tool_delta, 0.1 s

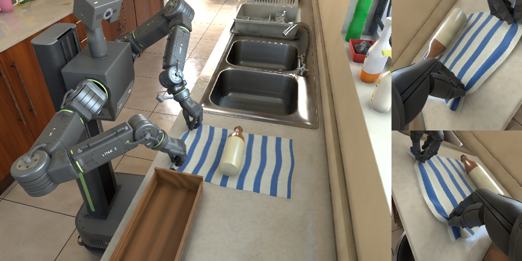R -69 704 727, -3 99 11, 96 0 27, 0, tips 12 32 106, 18 44 106, 4 44 106, -11 39 102, -23 44 92. L -16 706 898, 0 100 0, -83 0 56, 0, tips 12 -31 106, 18 -41 105, 3 -42 106, -11 -41 103, -24 -43 92. Base. Camera 723, 0 63 78, 100 0 0

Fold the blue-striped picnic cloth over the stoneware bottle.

R493518468500500500501t501509498i500494498m500494499r500500500l500496500 L493480469500500500500t501489498i500504500m500504500r500502500l501502500 B500500500
